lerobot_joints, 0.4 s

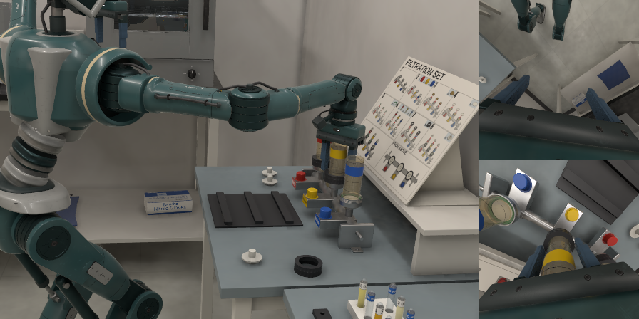R joints 88 70 -84 66 -92 93 169, 470 -557 888, 0 0 -100, -11 99 0, 59. L joints 145 49 -103 116 -46 100 -113, 308 185 1120, 0 0 -100, 0 100 0, 110. Torso joints 309. Base. Camera -724 -1324 1391, 69 64 -33, 69 -72 5
{"right_j1.pos": 87.5, "right_j2.pos": 70.4, "right_j3.pos": -83.9, "right_j4.pos": 66.3, "right_j5.pos": -92.4, "right_j6.pos": 93.1, "right_j7.pos": 169.2, "right_grip.pos": 54, "left_j1.pos": 144.6, "left_j2.pos": 48.5, "left_j3.pos": -103.4, "left_j4.pos": 115.8, "left_j5.pos": -45.8, "left_j6.pos": 100.3, "left_j7.pos": -112.9, "left_grip.pos": 100, "t1.pos": 308.7, "forward.pos": 0.0, "left.pos": 0.0, "turn_left.pos": 0.0}

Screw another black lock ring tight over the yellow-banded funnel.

{"right_j1.pos": 88.0, "right_j2.pos": 69.8, "right_j3.pos": -83.4, "right_j4.pos": 65.7, "right_j5.pos": -93.0, "right_j6.pos": 94.6, "right_j7.pos": 152.9, "right_grip.pos": 63, "left_j1.pos": 144.5, "left_j2.pos": 48.5, "left_j3.pos": -103.4, "left_j4.pos": 115.8, "left_j5.pos": -45.8, "left_j6.pos": 100.3, "left_j7.pos": -113.0, "left_grip.pos": 100, "t1.pos": 308.7, "forward.pos": -0.1, "left.pos": 0.1, "turn_left.pos": 0.0}
